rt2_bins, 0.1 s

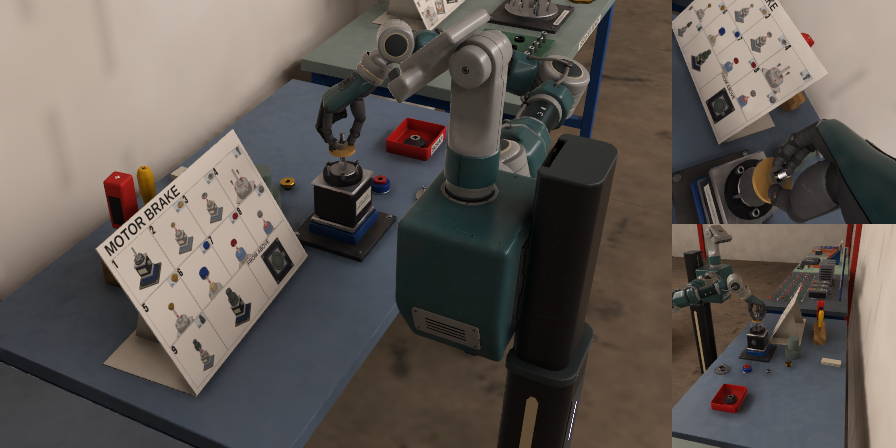R 427 -318 977, 1 1 -100, 78 63 1, 16, tips 15 32 124, 24 64 126, 7 62 125, -10 43 56, -22 41 51. Base. Camera -279 976 1803, 40 -72 -57, -88 -48 -2

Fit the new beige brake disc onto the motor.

0 128 128 124 128 128 128 252 128 128 128 128 128 128 128 128 128 128 128 128 128 128 128 128 128 128
